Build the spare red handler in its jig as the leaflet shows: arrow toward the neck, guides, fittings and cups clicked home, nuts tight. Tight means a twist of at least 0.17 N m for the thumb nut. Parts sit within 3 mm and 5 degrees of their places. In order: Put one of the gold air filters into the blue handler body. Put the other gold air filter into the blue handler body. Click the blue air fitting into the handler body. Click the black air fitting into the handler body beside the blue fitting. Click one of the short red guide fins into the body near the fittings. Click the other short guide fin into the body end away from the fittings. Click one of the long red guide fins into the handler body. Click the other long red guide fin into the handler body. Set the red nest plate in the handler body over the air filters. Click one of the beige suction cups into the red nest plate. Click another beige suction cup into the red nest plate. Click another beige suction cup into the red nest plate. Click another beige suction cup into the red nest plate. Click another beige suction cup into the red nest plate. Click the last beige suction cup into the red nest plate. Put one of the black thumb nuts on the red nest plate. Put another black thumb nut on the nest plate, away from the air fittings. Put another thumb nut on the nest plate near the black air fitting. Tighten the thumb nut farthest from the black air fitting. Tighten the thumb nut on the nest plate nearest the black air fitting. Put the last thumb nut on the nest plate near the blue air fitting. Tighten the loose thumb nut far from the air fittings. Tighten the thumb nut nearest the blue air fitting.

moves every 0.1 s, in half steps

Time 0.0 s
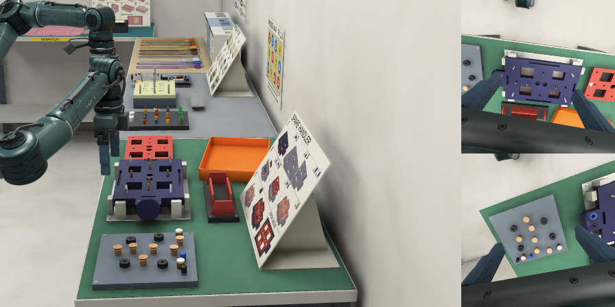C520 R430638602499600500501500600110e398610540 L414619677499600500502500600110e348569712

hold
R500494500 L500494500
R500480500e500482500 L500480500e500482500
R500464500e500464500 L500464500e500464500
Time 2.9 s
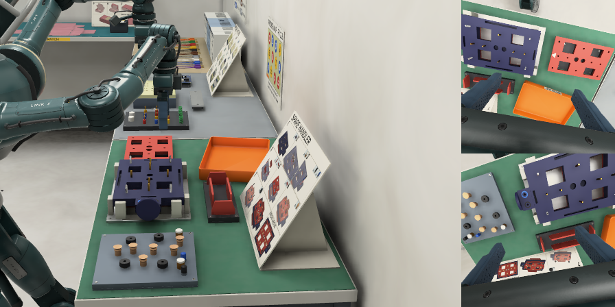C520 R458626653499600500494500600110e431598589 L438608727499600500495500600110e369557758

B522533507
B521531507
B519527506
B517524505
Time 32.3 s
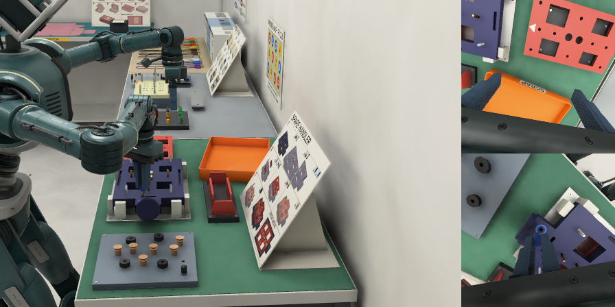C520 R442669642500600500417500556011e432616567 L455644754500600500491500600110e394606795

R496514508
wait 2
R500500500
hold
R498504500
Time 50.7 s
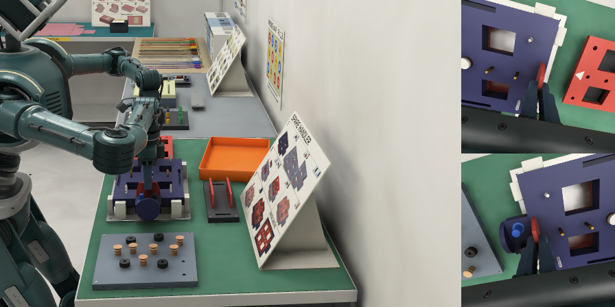C520 R445673651499600501491499600005e437619576 L440671721500600501493499600005e405616788

R502510500 L500516500
L500516500
R500506500 L500510500
hold
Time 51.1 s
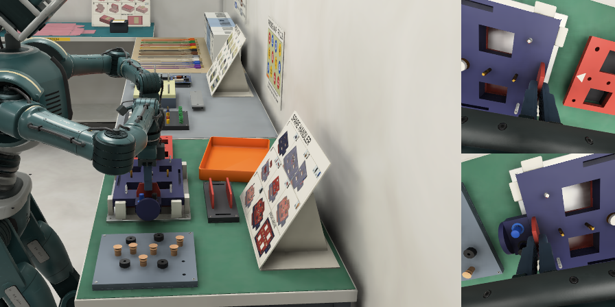C520 R445673651499600501491499600005e437619576 L440673721500600501493499600005e405617788

hold
R500502500 L500502500
R500498500 L500498500
R500496500
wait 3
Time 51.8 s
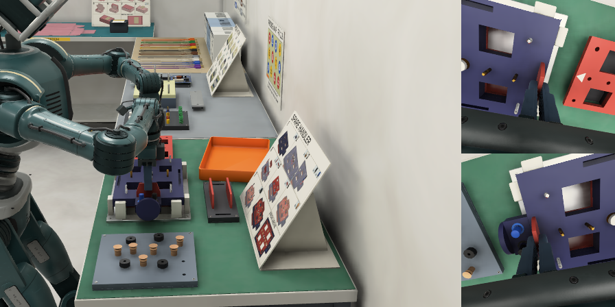C520 R445673651499600501491499600005e437620576 L440673721500600501493499600005e405617788

R502498500
R502500500500500500521 L500500500500500500521
R500500500
hold
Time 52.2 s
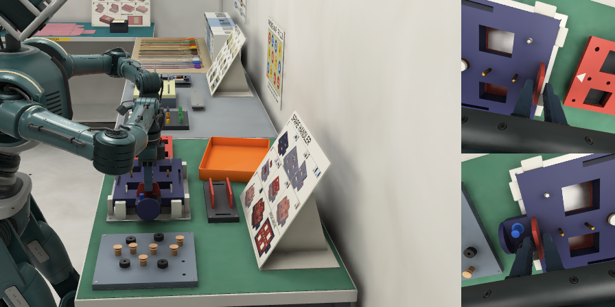C520 R445673651499600501491499600022e437619576 L440673721500600501492499600022e405617788

hold
R500498500 L500498500
R500478500 L500478500
R502458500500498498500 L500458504500500500540
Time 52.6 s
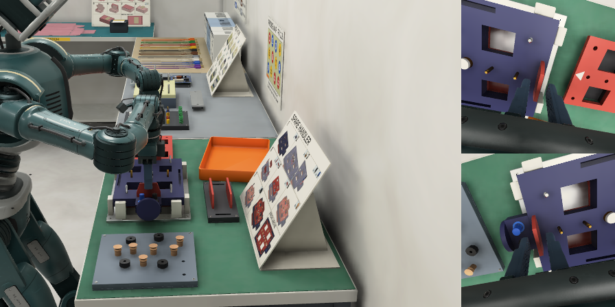C520 R445670651499600501491499600026e437619576 L440670721500600501493499600026e405617788

R512460507498488500500 L493462524500500500540
R523476513498476500500 L486476545500500500540
R533488520500468500500 L477492569500500500540
R535496520500464500500 L472502585500500500540
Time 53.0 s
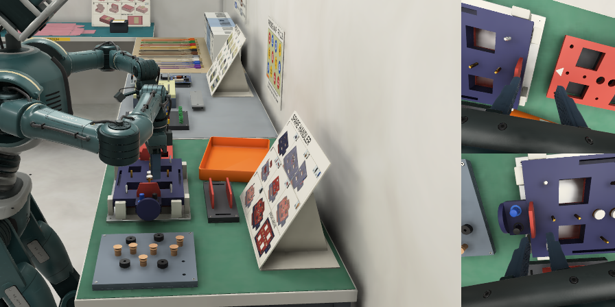C520 R451665654499600500472500596026e439615579 L436665733500600500492500600059e397614794

R533500520500464500500 L470510591500500500536
R533502520500464500500 L469514591
R535502520500464500500 L470516591
R535502520500464500500 L470520591
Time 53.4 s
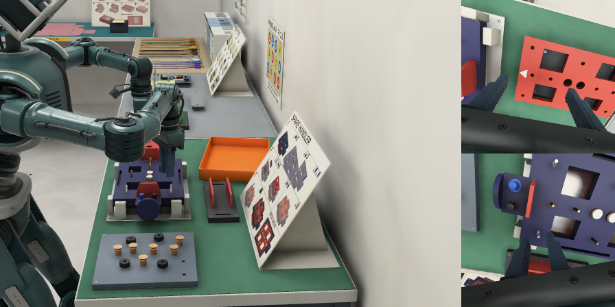C520 R458665658499600500447499585026e441615585 L429668752500600500492500600090e375612802

R535504520500464500500 L472526589
R537504520500464498500 L472532585
R535504522500464498500e509492526 L476534573
R535506520500464500500e509494528 L483532555
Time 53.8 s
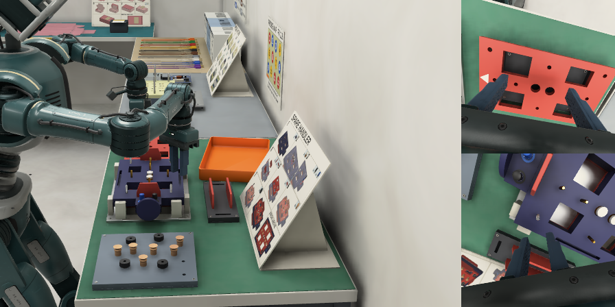C520 R466666663499600500426499567026e443615591 L423675769500600500492500600090e358609803

R535506520500464500500e507498526 L490530534
R533508520500464500500e507498528 L495524516
R533508520500464500500 L498512506
R535508520500466500500
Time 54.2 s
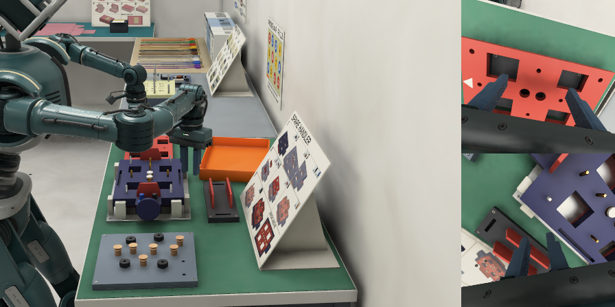C520 R474668667499600500410499545026e445614597 L422679773500600500493500600090e355608803

R535510520500466498500
R533512518500464498500
R531512518500464500500
R531514520500464500500
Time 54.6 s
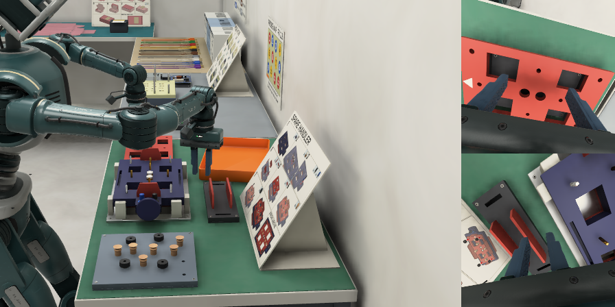C520 R481670671499600499402499519026e446615604 L422679773500600501492499600090e355608803

R531518520500464500500
R529520515500466500500
R523520511500470500500
R516520507500476500500
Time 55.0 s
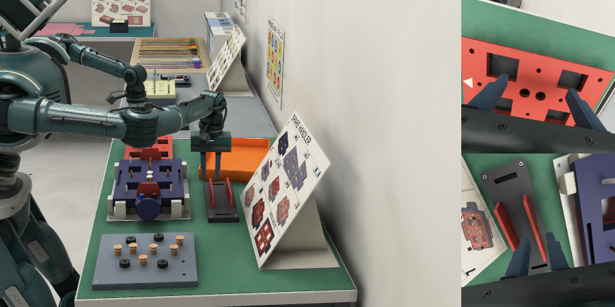C520 R487675674499600499400499495026e446616612 L422679773500600501492499600090e355608803

R508512504500486498500
hold
R500500500
hold
R500502500
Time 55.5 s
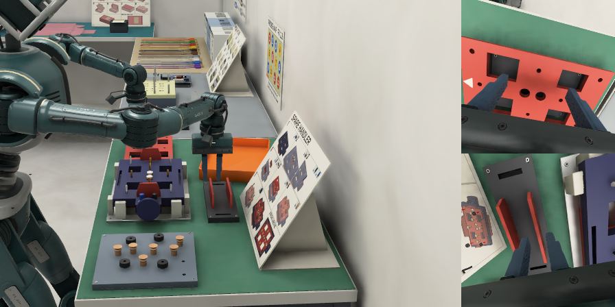C520 R487676674500600499400499491026e446617613 L422679773500600500492500600090e355608803

R498508500502500502500
R498518500
R500530500
R500536500
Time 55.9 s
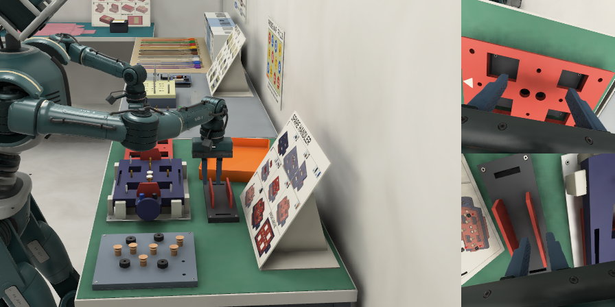C520 R487680674499600500400499491026e446619613 L422679773500600500492500600090e355608803

R500530500
R500520500
R500510500
hold
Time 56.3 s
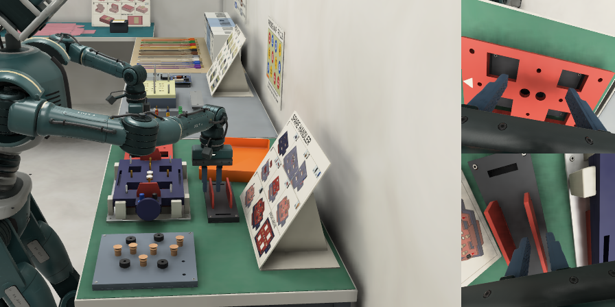C520 R487685674499600500400499491026e445622613 L422679773500600500492500600090e355608803

hold
R500500500502498500474
hold
R500500500500500500500
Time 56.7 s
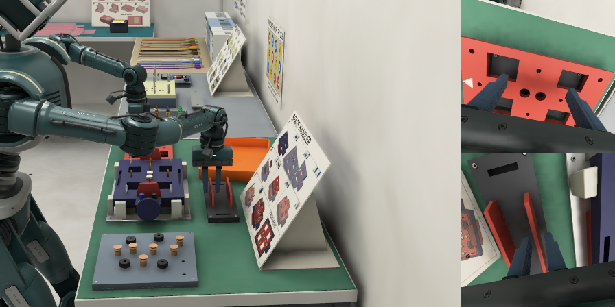C520 R487685674499600501401499490017e445622613 L422679773500600500492500600090e355608803

hold
hold
hold
hold
hold
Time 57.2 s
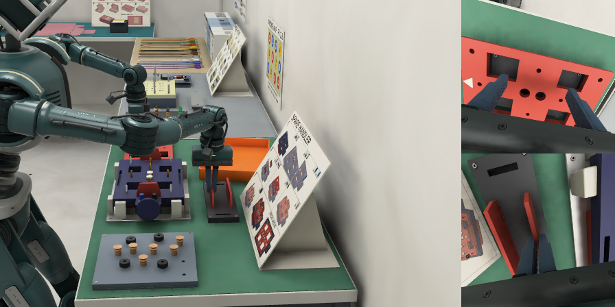C520 R487685674499600500400499490005e445622613 L422679773500600500492500600090e355608803

R500488500
R496472500e504482496
R484446501e505470486
R468428504e505462480
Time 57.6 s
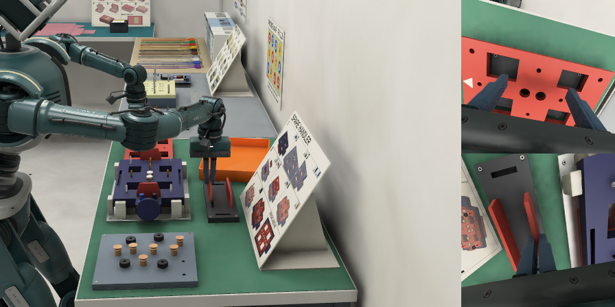C520 R485676674499600501400499490005e446618611 L422679773500600500492500600090e355608803

R442428507
R421436510
R407446513
R403458513
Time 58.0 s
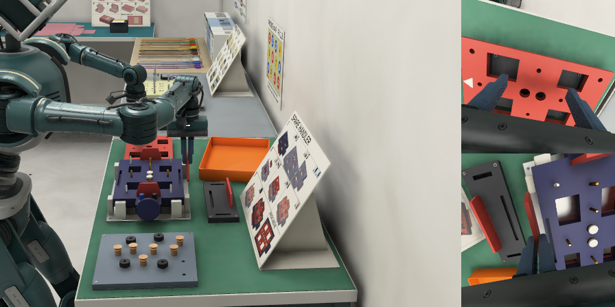C520 R467663677499600501400499490005e446612606 L422679773500600500492500600090e355608803

R397466515e500482492
R395474515
R391482515500500500500
R393492515
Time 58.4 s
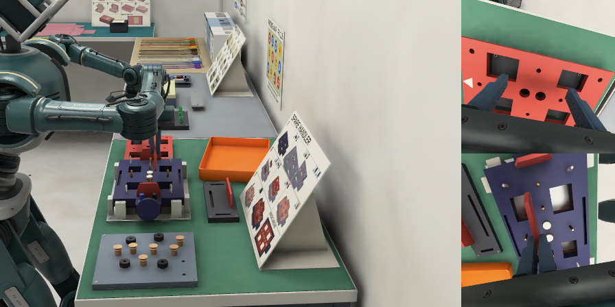C520 R444658680500600501400500490005e446610605 L422679773500600500492500600090e355609803

R393504517
R397516517
R411532514502500502500
R433544511
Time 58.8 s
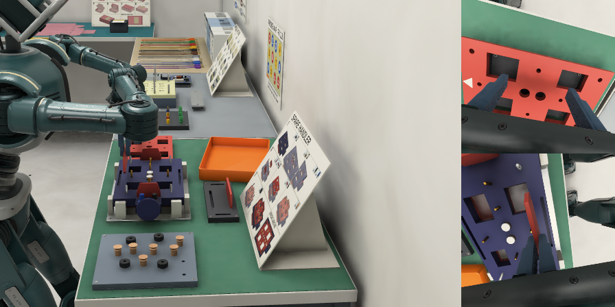C520 R424663683499600501400499491005e447612611 L422679773500600500492500600090e355609803

R464542506
R486530503
R496516500
hold
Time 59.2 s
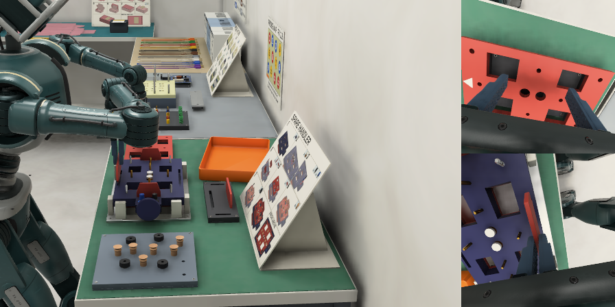C520 R420668684499600501400499491005e446617613 L422679773500600500492500600090e355609803

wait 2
R502502500
R502504500498500498500
R502506500
R502506502
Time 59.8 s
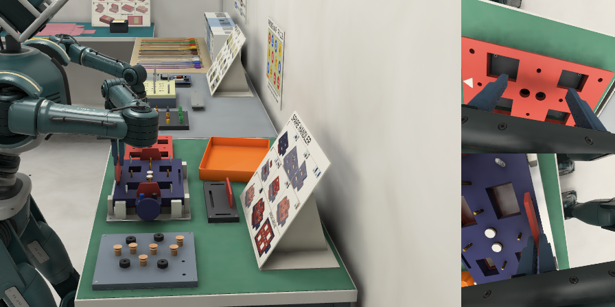C520 R421669684500600500400500491005e446617613 L422679773500600500492500600090e355609803

R502506502
R500508500
R500512500
R500516500
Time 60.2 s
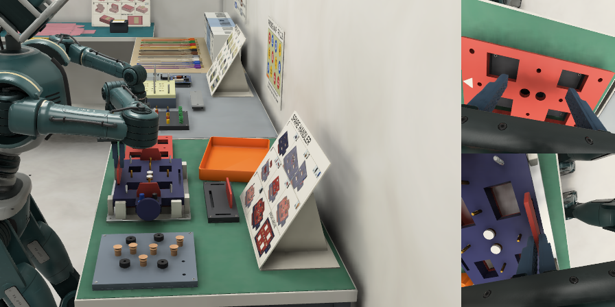C520 R421671684500600500400500491005e446618613 L422679773500600500492500600090e355609803

R500518500
R502518500
hold
R502510502
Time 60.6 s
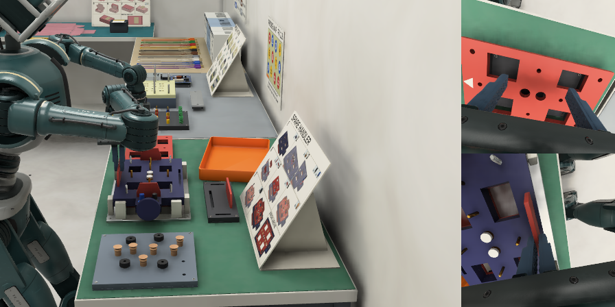C520 R421673683499600500400499491005e446619613 L422679773500600501492499600090e355609803

hold
hold
R502504502
R502498502
R502496502
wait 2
R502498500
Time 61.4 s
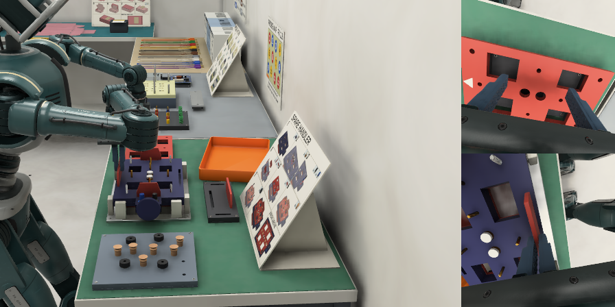C520 R421673684499600500400499491005e446619613 L422679773500600500492499600090e355609803

R502500500500500498521
hold
R500500500
hold
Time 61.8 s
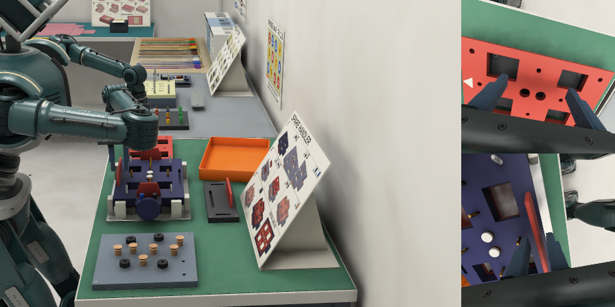C520 R421673684500600500400500491026e446619613 L422679773500600500492500600090e355609803

R500496500
R500476500
R502458500
R522460497e502472490
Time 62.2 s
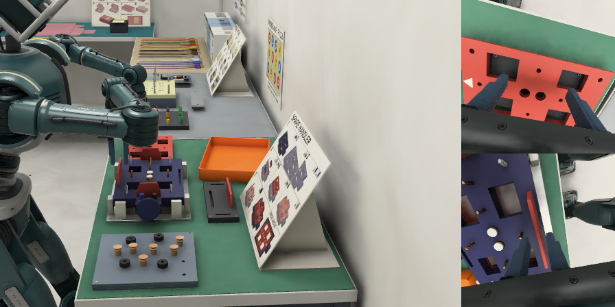C520 R422667684500600501400500490026e446616613 L422679773500600500492500600090e355609803

R548470494e501476484
R575482492e501482472
R593492491 Le500502500
R601496489498500502500
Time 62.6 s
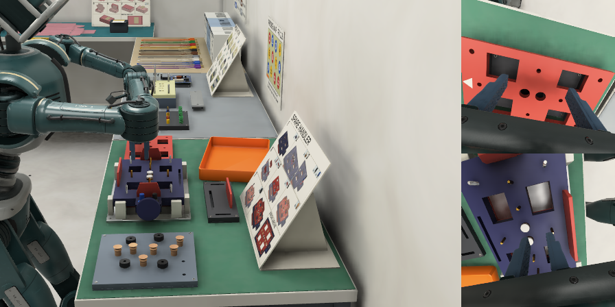C520 R439663682500600500400500491026e447612608 L422679773500600500492500600090e355609803

R601500489
R599506489
R599506489
R599510489
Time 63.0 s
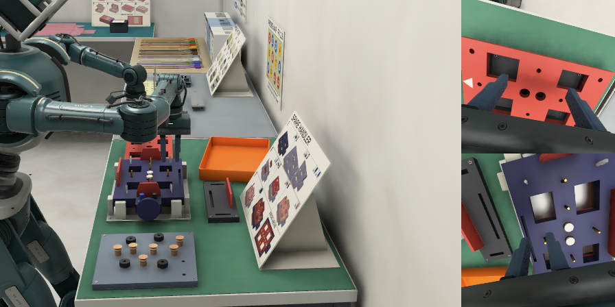C520 R461664679499600500400499491026e446612606 L422679773500600500492500600090e355609803

R599512491
R599514491
R599516491
R597520491
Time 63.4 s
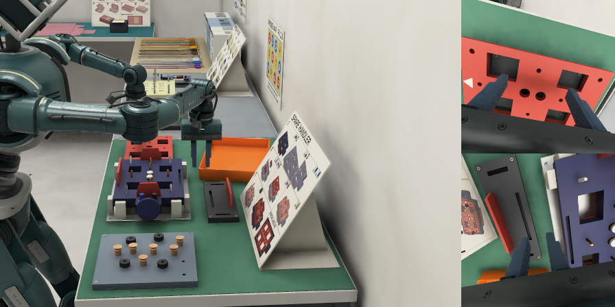C520 R482667677499600500400499491026e447613611 L422679773500600501492499600090e355609803

R593524491500500500500
R580528492
R564530495
R540528498
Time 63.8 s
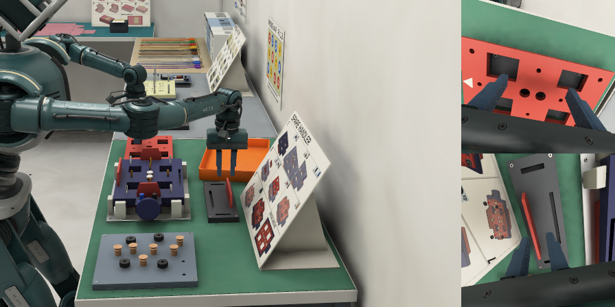C520 R498673675498600500400498491026e446615622 L422679773500600501492499600090e355609803

R520524501
R508514500
hold
hold
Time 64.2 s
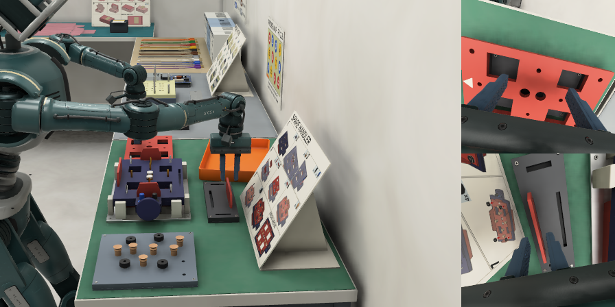C520 R500676675499600500400499490026e445616625 L422679773500600500492499600090e355609803

R500510502
R500520502
R500530502500502498500
R500536502
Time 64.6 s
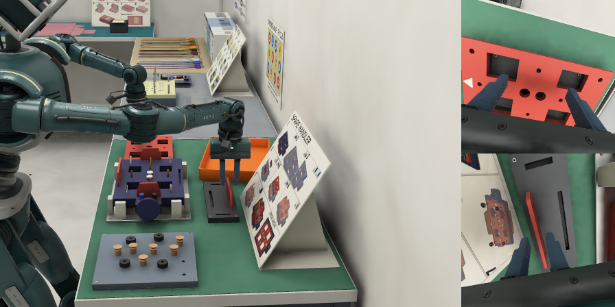C520 R500681675500600500400500491026e445618625 L422679773500600500492500600090e355609803

R500532502
R500522502
R500512500
hold
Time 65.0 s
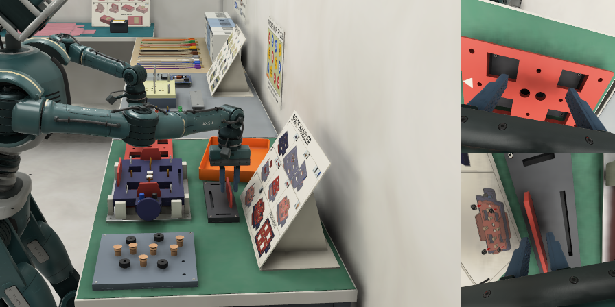C520 R500685675500600500400500491026e444621626 L422679773500600500492500600090e355609803

hold
R500500500
R500500500500500500474
hold
hold
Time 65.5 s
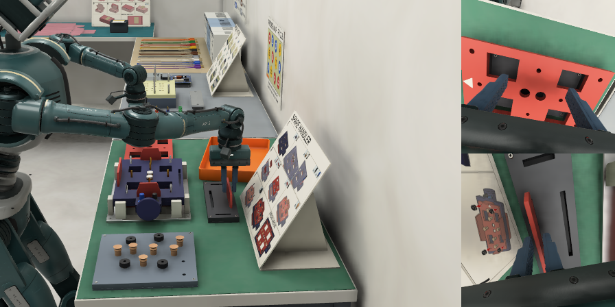C520 R500685675500600500400500491012e444621626 L422679773500600500492500600090e355609803

hold
hold
hold
hold
hold
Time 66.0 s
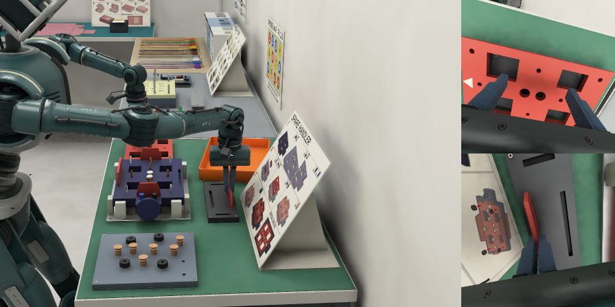C520 R500685675500600500400500491005e444621626 L422679773500600500492500600090e355609803

R500488500
R496472502e504478490
R478454509
R455444516
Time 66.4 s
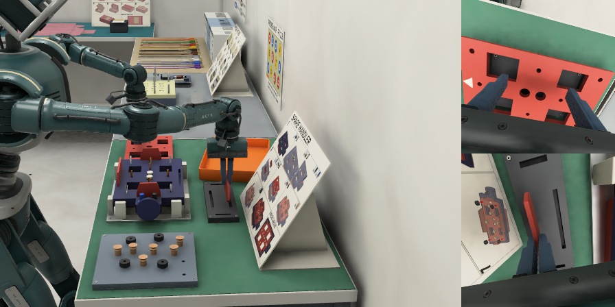C520 R497678677500600500400500491005e445617623 L422679773500600500492500600090e355608803

R433446521
R417454528
R406462531
R404470531e501490482
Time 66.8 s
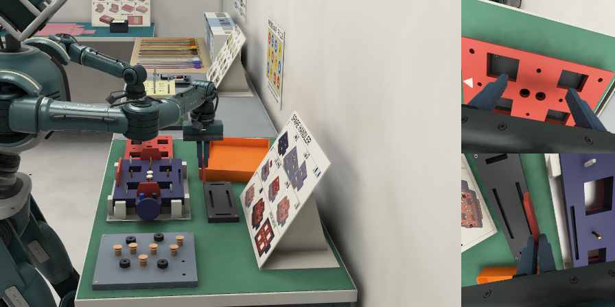C520 R478668683501600500400501491005e446614616 L422679773500600500492500600090e355608803

R412484530e500490492
R427496524
R449506518
R471512511
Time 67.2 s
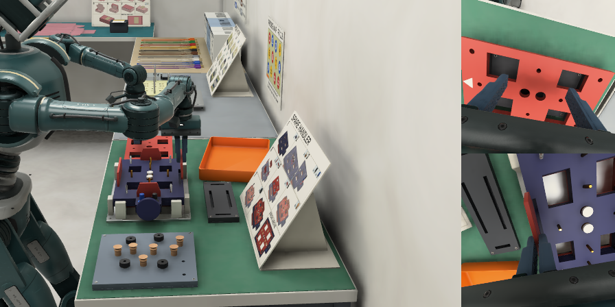C520 R465668687500600500400500491005e446613615 L422679773500600500492500600090e355609803

R490510506
hold
R500500500
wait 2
R500500498
R500502498
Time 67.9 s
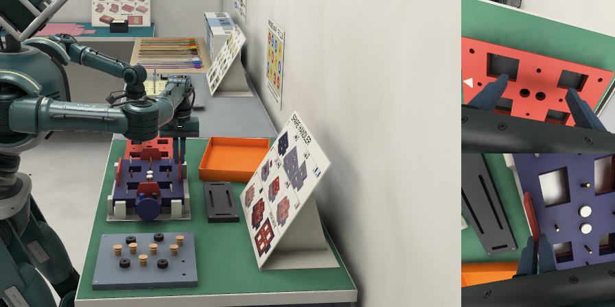C520 R464669688500600500400500491005e446614615 L422679773500600500492500600090e355609803

R500504498500498500500
hold
R500504498
R500506500
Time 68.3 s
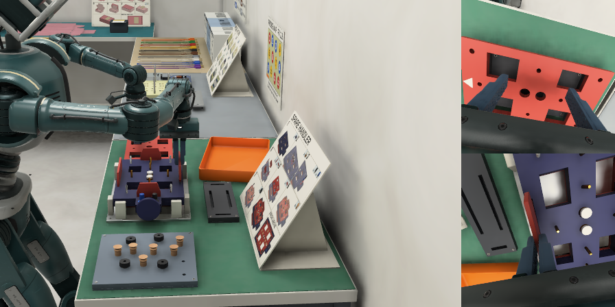C520 R464669687500600500400500490005e446614615 L422679773500600500492500600090e355609803

R500512500
R500516500
R500518500
R500516500
